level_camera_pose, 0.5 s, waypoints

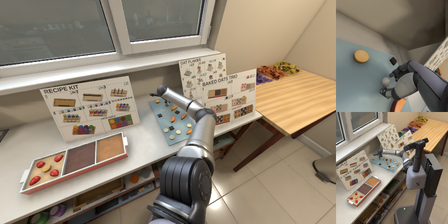R 1 550 632, 0 100 0, 43 0 90, 21, tips 13 16 105, 12 62 105, 6 37 62, -8 34 55. Base. Head -67 45. Camera 573, 0 71 70, 100 0 0
R500637408500600500543500590021t500500500i500500500m500500500r500500500 B500500500 E500500

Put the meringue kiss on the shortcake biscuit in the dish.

R500638408500600500543500590014t500506500i500495500
